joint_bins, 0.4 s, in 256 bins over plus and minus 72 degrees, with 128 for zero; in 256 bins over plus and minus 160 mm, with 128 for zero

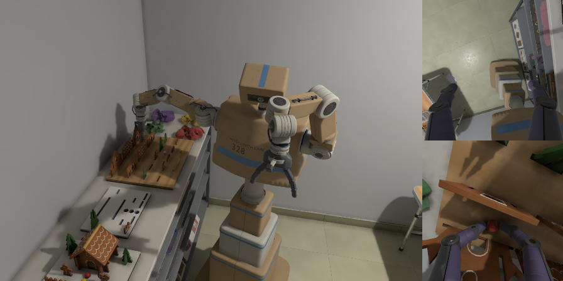R joints 69 111 -123 45 -50 41 0, -81 -778 40, 0 0 -100, 79 62 0, 24, tips 0 -20 146, 0 20 147. L joints 155 -2 -146 73 -67 76 -124, 398 187 400, 0 0 -100, 0 -100 0, 126, tips 0 75 146, 0 -74 147. Torso joints 538. Base. Camera 1269 388 1094, -76 -39 -51, -47 88 3

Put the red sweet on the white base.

128 128 128 128 128 128 128 2 128 134 128 128 122 128 128 128 128 128 128 128 128 255 128 128 128 128 128 128 128 128 128 128
